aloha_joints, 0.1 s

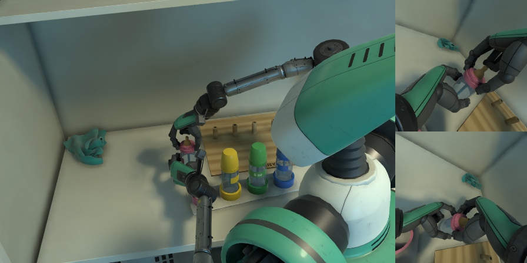R joints 114 47 -118 96 80 -41 35, 590 -159 125, 0 0 -100, 93 38 0, 46, tips 15 14 125, 24 75 126, 6 77 125, -10 40 63, -21 39 57. L joints 36 3 -53 80 -23 -33 129, 591 -163 67, 40 -86 -33, -91 -42 1, 45, tips 16 -17 124, 25 -76 125, 8 -77 125, -10 -43 56, -22 -42 51. Torso joints 254. Base. Camera -126 545 883, 56 -60 -57, -76 -65 -6
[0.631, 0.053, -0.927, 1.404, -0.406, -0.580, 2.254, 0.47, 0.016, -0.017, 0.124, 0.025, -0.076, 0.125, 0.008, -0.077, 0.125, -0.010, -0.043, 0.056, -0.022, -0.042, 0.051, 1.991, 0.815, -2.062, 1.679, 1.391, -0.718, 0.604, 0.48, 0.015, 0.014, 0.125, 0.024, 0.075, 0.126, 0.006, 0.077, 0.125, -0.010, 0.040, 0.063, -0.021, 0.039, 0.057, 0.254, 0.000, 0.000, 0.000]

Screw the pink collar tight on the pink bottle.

[0.629, 0.053, -0.927, 1.394, -0.410, -0.580, 2.254, 0.31, 0.016, -0.060, 0.108, 0.022, -0.052, 0.119, 0.006, -0.054, 0.117, -0.010, -0.044, 0.055, -0.022, -0.042, 0.051, 1.989, 0.747, -2.046, 1.720, 1.135, -0.950, 1.190, 0.32, 0.017, 0.032, 0.122, 0.023, 0.065, 0.123, 0.006, 0.066, 0.122, -0.010, 0.040, 0.061, -0.021, 0.039, 0.055, 0.253, 0.000, 0.000, 0.000]
